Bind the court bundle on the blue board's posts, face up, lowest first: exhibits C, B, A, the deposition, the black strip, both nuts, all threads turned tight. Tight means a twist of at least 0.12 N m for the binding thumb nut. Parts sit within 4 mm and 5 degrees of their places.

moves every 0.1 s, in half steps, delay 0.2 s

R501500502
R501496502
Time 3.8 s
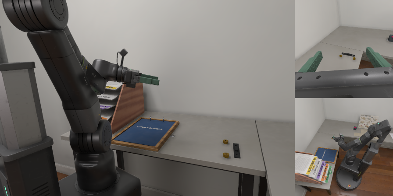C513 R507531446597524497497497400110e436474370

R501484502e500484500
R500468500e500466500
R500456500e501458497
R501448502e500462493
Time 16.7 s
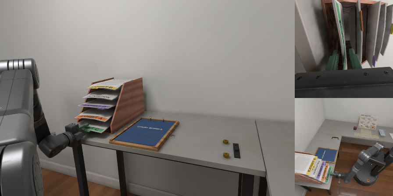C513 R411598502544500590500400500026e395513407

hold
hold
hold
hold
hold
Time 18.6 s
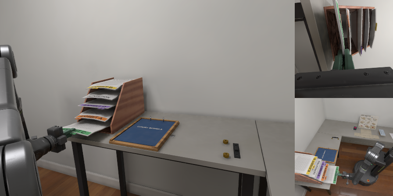C513 R399591478544501590500400501004e385503397

R470416436
R475408447
R480402456
R485396462
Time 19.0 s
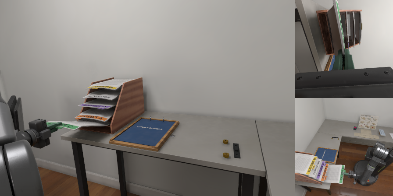C513 R391573462544501590500400501004e381483381

R485396467
R482400462
R482406452
R502416441
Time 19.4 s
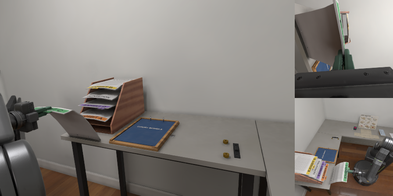C513 R387551453544501590500400501004e388466366

R528432438
R564458448
R590482459
R603494463
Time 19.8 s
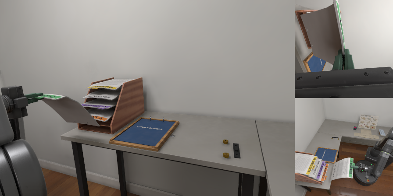C513 R393537441543501590500400501004e398454352

R605498464
R604498465
R603498467
R606498475
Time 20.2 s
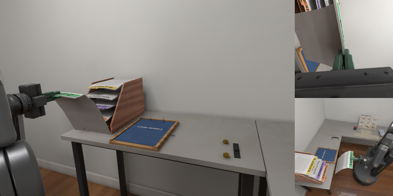C513 R415536433543501590500400501004e408449348

R608498486
R609496497
R606494511
R604494527
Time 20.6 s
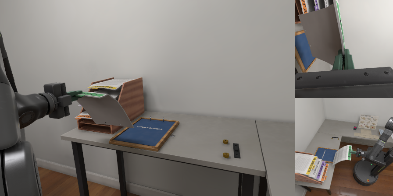C513 R435536430543501590501400501004e416447347

R600494539
R591494555
R581494568
R569494582
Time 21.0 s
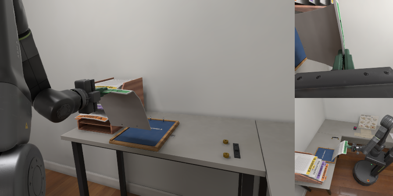C513 R457535437543501590501400501004e426446350

R558494591
R551496596
R548496598
R545496597
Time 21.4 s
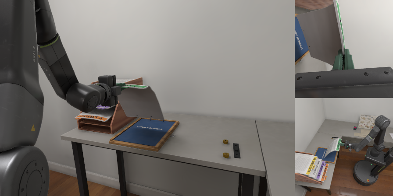C513 R472535455544501590501400501004e433450360

R545494597
R545494597
R543494594
R538494583
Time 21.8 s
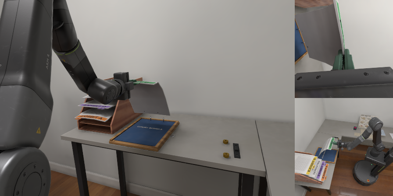C513 R483535476544501590501400501004e439456371

R531494568
R522494551
R514494536
R507494517
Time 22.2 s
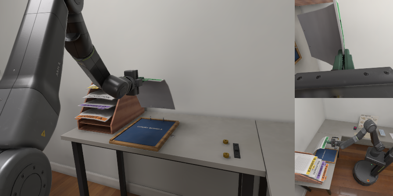C513 R491535493544501590501400501003e444463380

hold
hold
R499496498503500498500
hold
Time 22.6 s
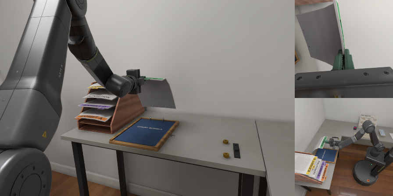C513 R492534497544501590500400501003e445465383

hold
hold
hold
hold
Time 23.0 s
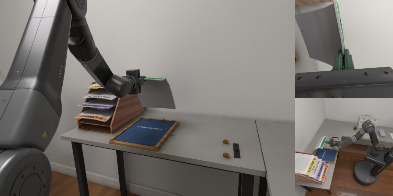C513 R492534497544500590500400500003e445466383

R499496496
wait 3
R498518494
R496542491
R494558487
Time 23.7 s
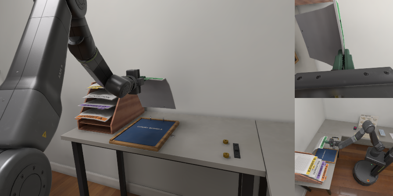C513 R492536496544500590500400501003e445466384

R493560483
R488556467
R480550456
R476546449
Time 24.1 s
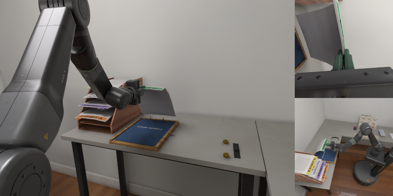C513 R491548494544500590500400500003e445471389

R476550446
R477554448
R479556454
R482560459
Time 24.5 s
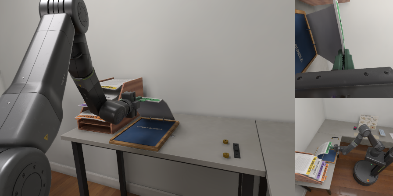C513 R485561482544500590500400500003e442476394

R484562465
R487558470
R490548473
R491536479
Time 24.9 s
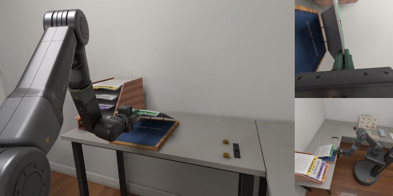C513 R481574474544500590500400500003e440484401

R493524483
R496514486
R496512491
R497516492498500501500
